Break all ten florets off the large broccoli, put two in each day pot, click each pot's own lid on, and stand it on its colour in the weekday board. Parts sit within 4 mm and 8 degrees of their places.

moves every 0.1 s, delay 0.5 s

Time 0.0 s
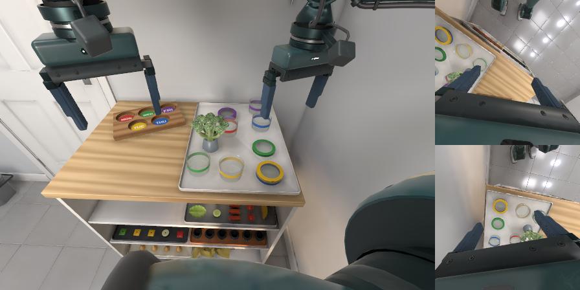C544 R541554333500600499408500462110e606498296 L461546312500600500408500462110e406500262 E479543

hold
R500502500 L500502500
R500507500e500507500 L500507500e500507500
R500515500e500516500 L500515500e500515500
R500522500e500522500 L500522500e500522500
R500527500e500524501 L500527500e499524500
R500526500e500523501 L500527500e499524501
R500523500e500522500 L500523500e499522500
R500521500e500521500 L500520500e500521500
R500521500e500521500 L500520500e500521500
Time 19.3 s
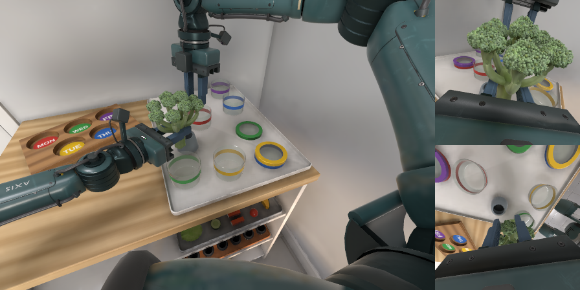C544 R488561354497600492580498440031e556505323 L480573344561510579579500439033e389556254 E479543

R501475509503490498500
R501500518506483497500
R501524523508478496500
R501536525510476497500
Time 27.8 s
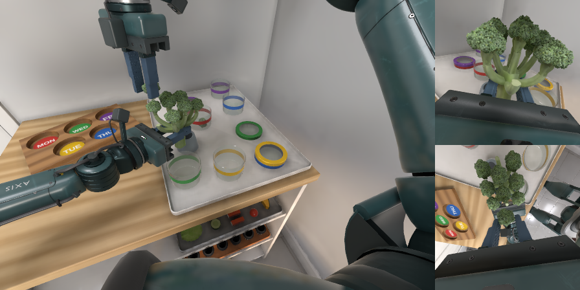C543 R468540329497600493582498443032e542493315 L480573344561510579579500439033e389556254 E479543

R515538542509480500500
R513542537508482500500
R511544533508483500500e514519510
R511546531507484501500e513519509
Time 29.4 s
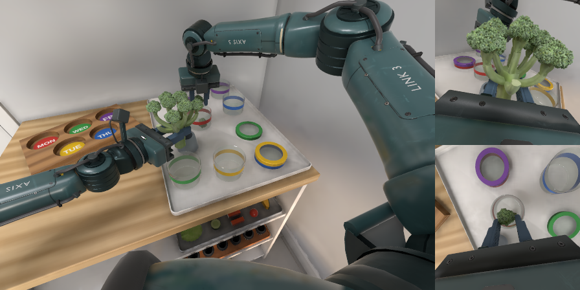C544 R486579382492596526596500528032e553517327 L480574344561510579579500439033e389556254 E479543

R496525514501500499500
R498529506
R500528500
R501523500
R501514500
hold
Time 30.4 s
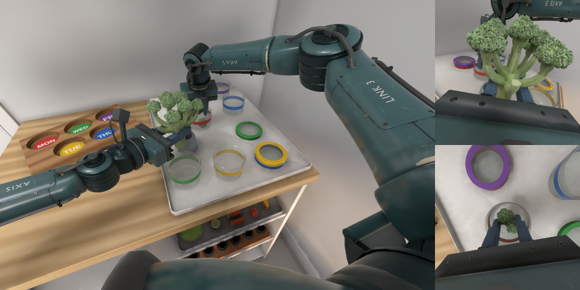C544 R484593387493596527596499528032e548526329 L480574344561510579579500439033e389556254 E479543

R500500500500500500510
hold
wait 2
R500492500
R500479500
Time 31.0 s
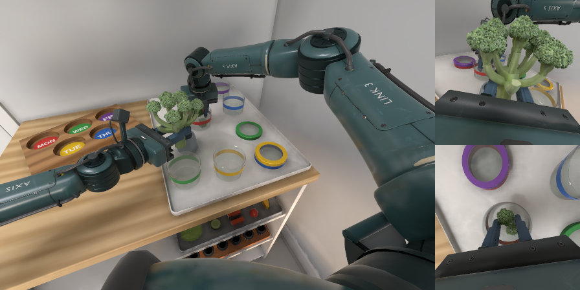C544 R484594387493596527596499528032e548526329 L480574344561510579579500439033e389556254 E479543

R501465495498504500500
R502456485496510500500
R504453475493516500500
R506456466491522500500e505470492
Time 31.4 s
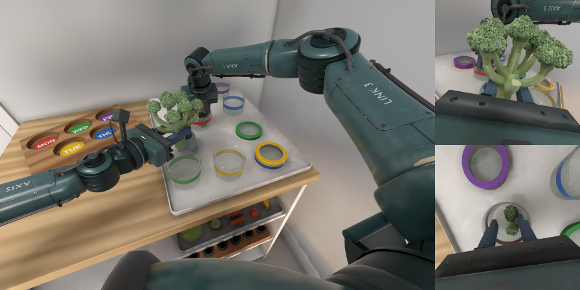C544 R485594387493596527596499528042e548526329 L480574344561510579579500439033e389556254 E479543

R507460461489525499500
R507461459489526499500
R506462459488526500500
R506462460488527502500
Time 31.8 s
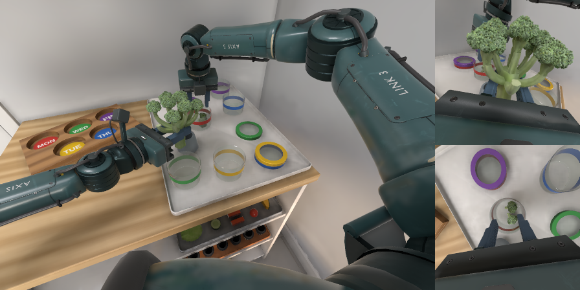C544 R485579383495597525598500519042e550520328 L480574344561510579579500439033e389556254 E479543

R505465460489526503500
R505471462490525503500
R504480467491522503500
R503488475493516503500
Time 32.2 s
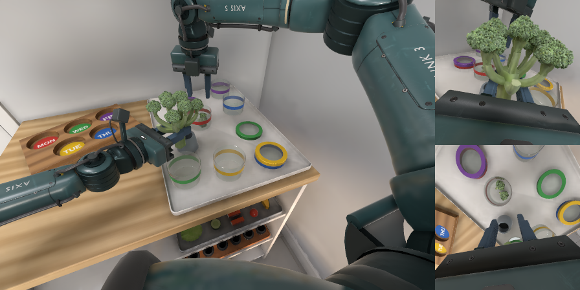C544 R489563367502599512599500484042e552508324 L480573344561510579579500439033e389556254 E479543

R502495485495510502500
hold
R500500498
R500500500500500500500
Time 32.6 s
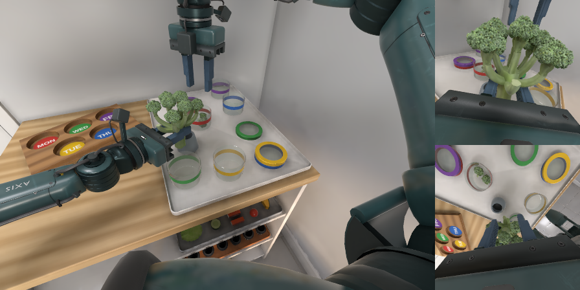C543 R491551353500600499588499453042e558501321 L480573344561510579579500439033e389556254 E479543

R500500500
hold
hold
R499509499501500499500
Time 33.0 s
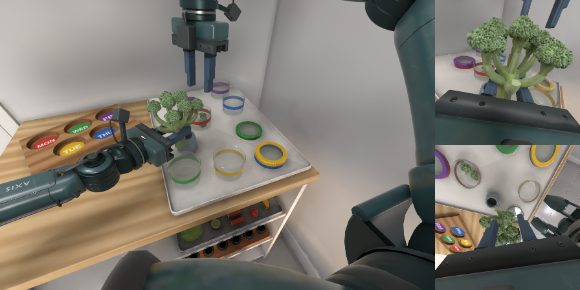C544 R492547346497600492580498440042e562500320 L480573344561510579579500439033e389556254 E479543

R499517498
R500521498501500499500
R500519499e501503501
R500518499
R499515499
R500509499
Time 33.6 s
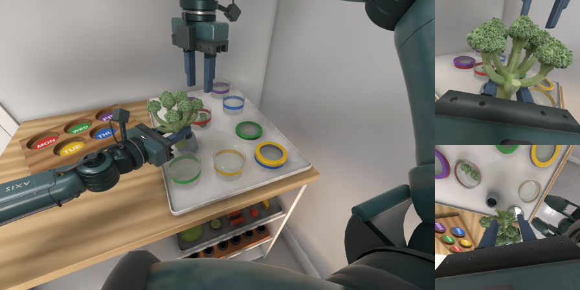C544 R492548346497600493580498439042e562500320 L480573344561510579579500439033e389556254 E479543

hold
hold
R500499500500500500479
hold
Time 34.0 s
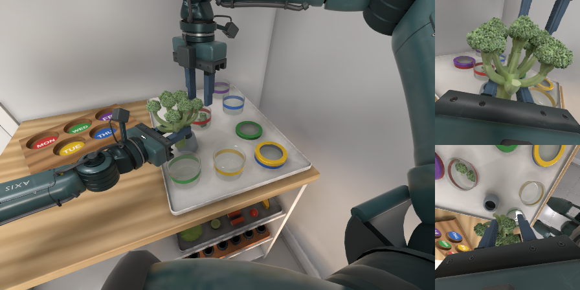C544 R492556345498600494580498439042e562501321 L480573344561510579579500439033e389556254 E479543

R500500500
hold
hold
hold
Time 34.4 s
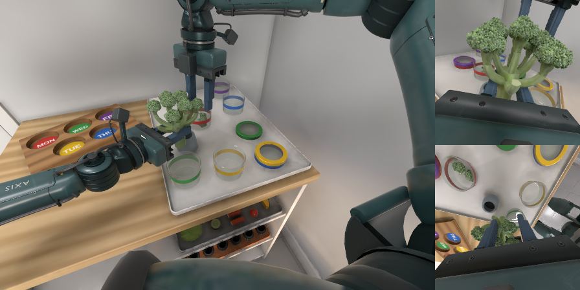C544 R492559345498600494580498439042e563502321 L480573344561510579579500439033e389556254 E479543

R500494500
R500486501
R500474501
R501464500500499500500
R504461496501495499500
